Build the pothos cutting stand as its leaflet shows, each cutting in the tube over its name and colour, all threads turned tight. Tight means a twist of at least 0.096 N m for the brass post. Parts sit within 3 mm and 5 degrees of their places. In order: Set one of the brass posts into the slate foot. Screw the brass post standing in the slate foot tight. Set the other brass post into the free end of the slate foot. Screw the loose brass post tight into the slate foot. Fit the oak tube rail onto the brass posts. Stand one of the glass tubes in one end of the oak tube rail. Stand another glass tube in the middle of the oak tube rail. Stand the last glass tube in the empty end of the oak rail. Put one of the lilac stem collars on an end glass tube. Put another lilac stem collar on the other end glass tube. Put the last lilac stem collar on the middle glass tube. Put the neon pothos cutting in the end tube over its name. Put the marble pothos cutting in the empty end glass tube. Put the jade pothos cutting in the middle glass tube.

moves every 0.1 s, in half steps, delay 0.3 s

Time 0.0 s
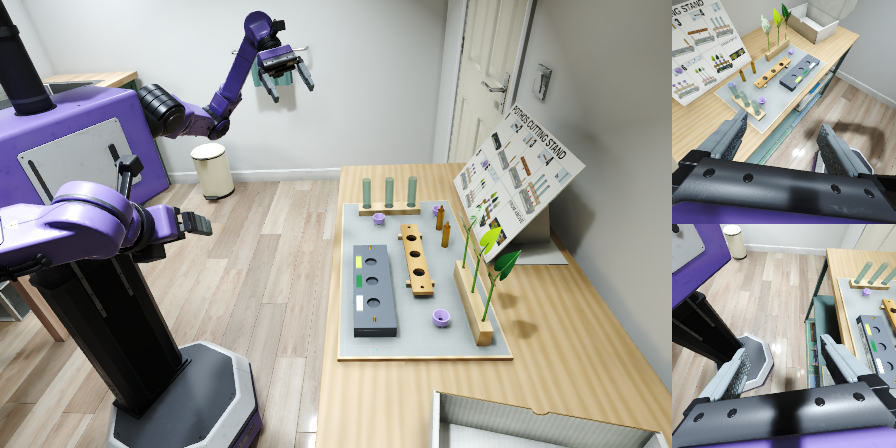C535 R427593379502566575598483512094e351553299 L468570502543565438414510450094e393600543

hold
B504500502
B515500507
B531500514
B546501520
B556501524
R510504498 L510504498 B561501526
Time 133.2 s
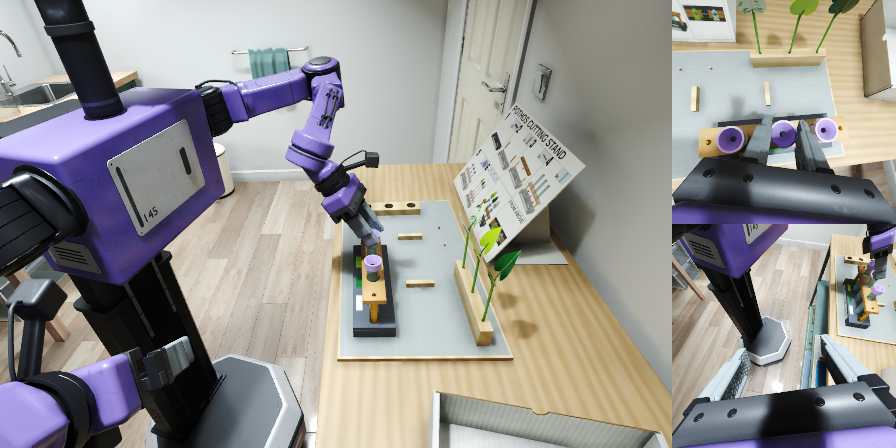C535 R441588311492566575595483525094e364568279 L514616401555582483471499404033e488559493

L502516501
hold
hold
hold
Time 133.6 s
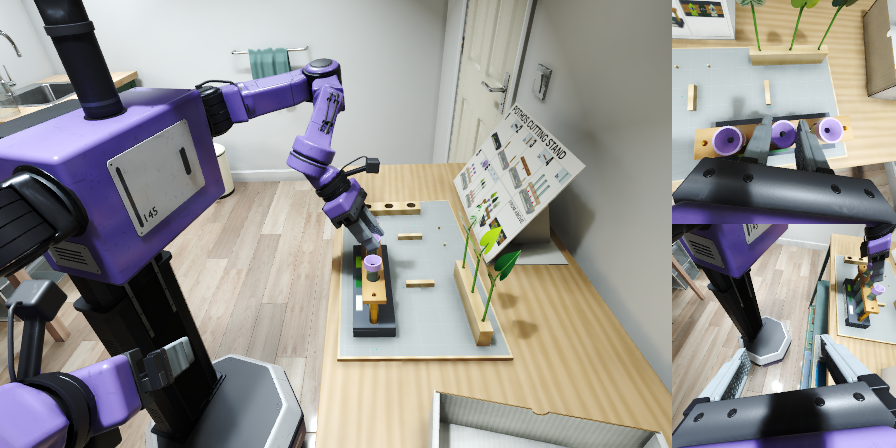C535 R441588311492566575595483525094e364568279 L514619401555582483471499404033e488560493

L499502502
L498502504
hold
hold
hold
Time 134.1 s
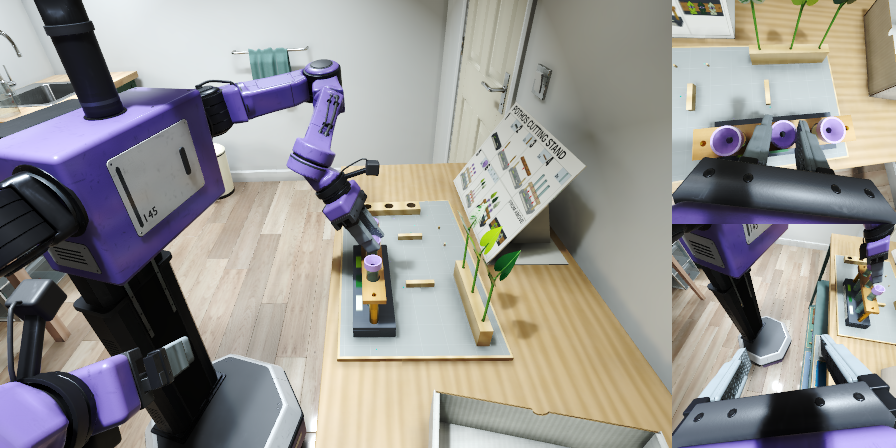C535 R441588311492566575595483525094e364568279 L514620401555582483471499404033e488561493

L500502500502500501514
hold
hold
hold
L499496502
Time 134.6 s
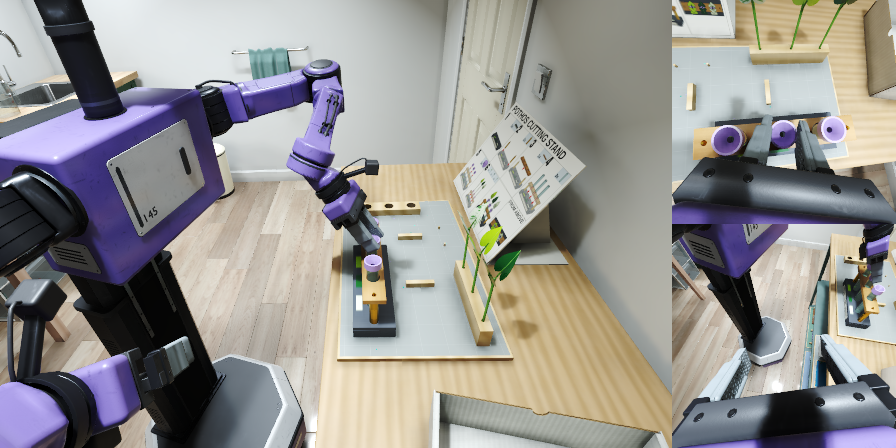C535 R441588311492566575595483525094e364568279 L514620401555582483471499404035e488561493

L490476504
L485454505498498499500
L493438501491484501500
L510436496483466504477
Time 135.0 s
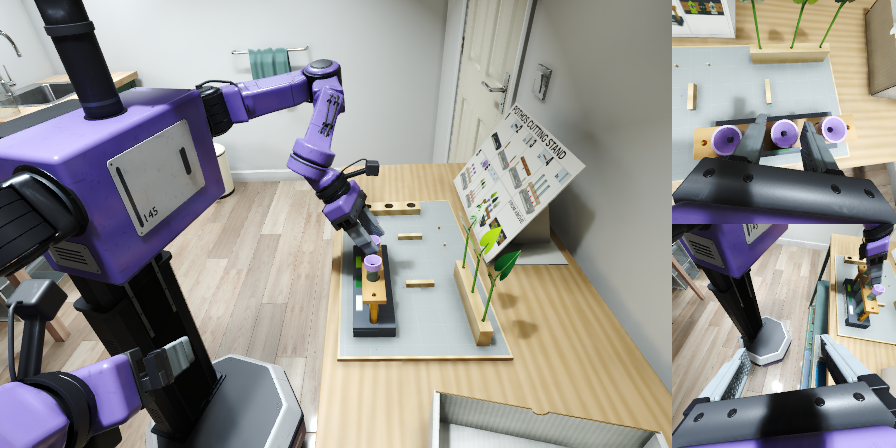C535 R441588311492566575595483525094e364568279 L514619401555582483471500404047e488560493

L538448486474444506500
L561464478466428510500
L576476473463416511500
L579480470461414510500
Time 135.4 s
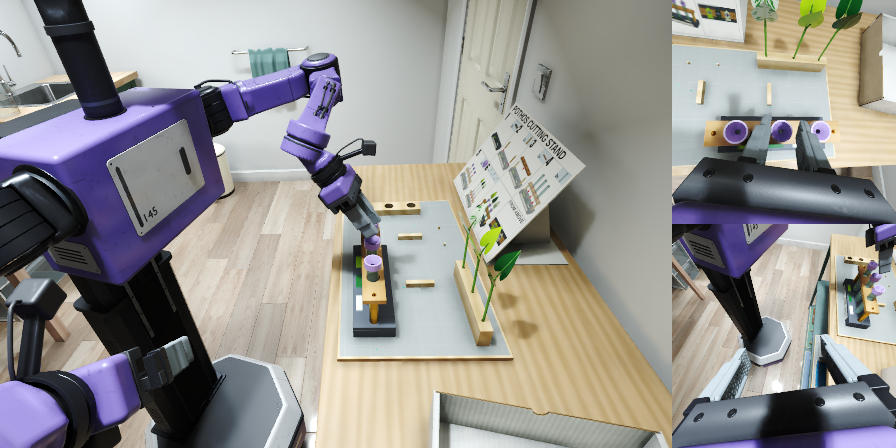C535 R441588311492566575595483525094e364568279 L515608401556582486488491401024e488557492

L579480470461414510500
L577480471460414507500
L577480471459414509500
L577482471460414507500
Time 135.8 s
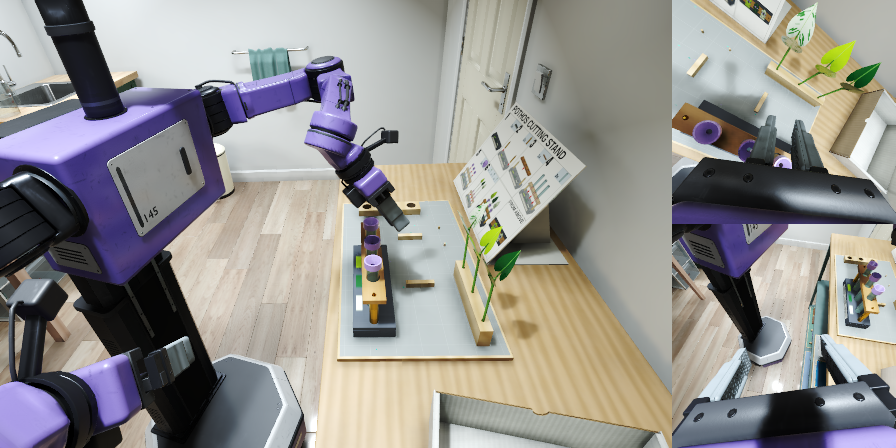C535 R441588311492566575595483525094e364568279 L527605396555583495534472410024e491557484

L577482471460416507500
L574482472462420508500
L562484476467432506500
L549488481474446505500
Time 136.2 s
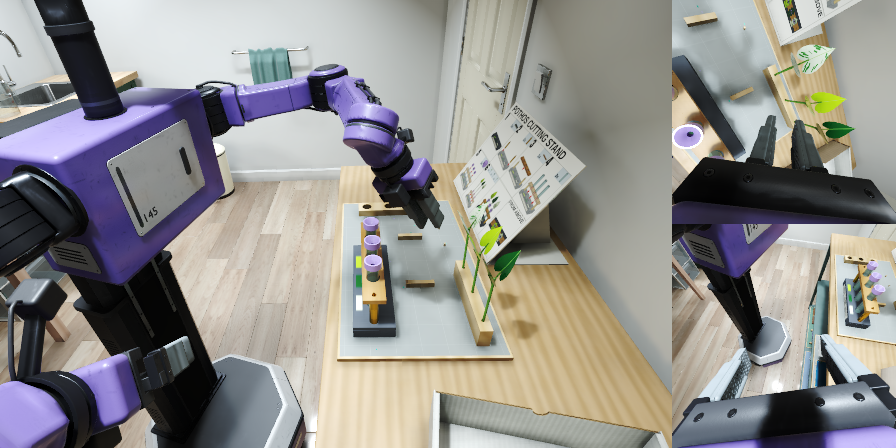C535 R441588311492566575595483525094e364568279 L542601390550587504579457456024e493560469

L529494488484468502500
hold
hold
L501498503501500498500
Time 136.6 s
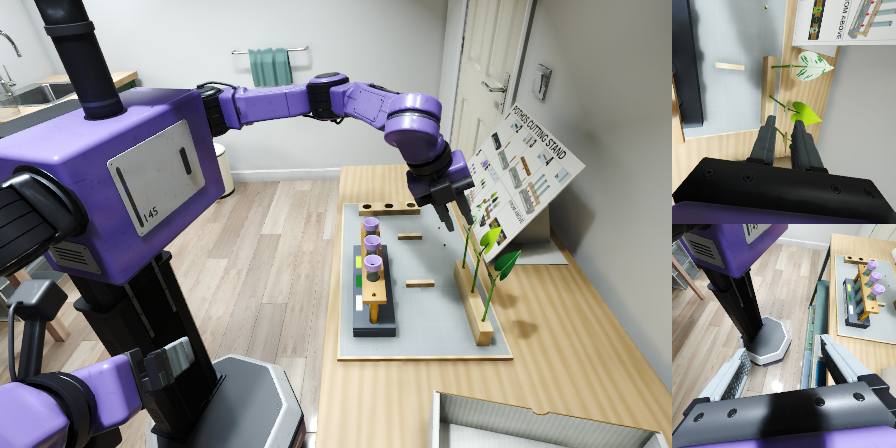C535 R441588311492566575595483525094e364568279 L552599386544589506590456495024e493561459

hold
L502502501
L505520498500500496500
L513540499499502493500
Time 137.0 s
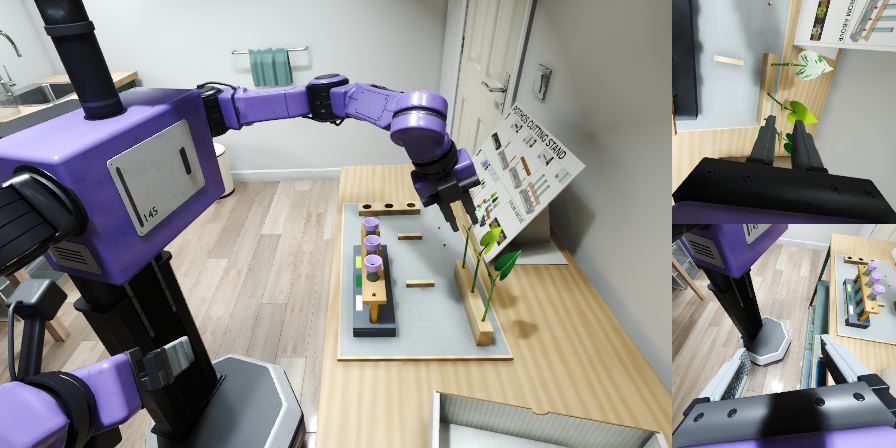C535 R441588311492566575595483525094e364568279 L552599386544589506590456496024e493561459

L519556501
L524556504500500496500
L523546503
L517532501
